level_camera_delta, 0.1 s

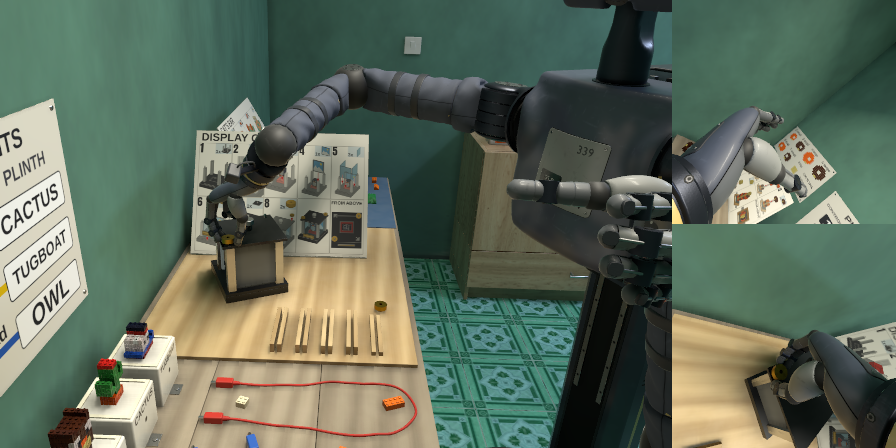R -199 456 974, 0 100 0, -89 0 45, 27, tips 15 26 125, 24 67 126, 6 68 125, -10 40 66, -21 39 59. L 155 127 336, -98 -14 -12, -15 22 97, 96, tips 15 12 123, 21 -106 124, 4 -106 125, -13 -107 122, -28 -104 102. Base. Camera 608, 1 40 92, 100 -3 0

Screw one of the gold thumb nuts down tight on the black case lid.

R500500498500501500478t500511497i500495499m500495499r500500499l500500500 B500500500
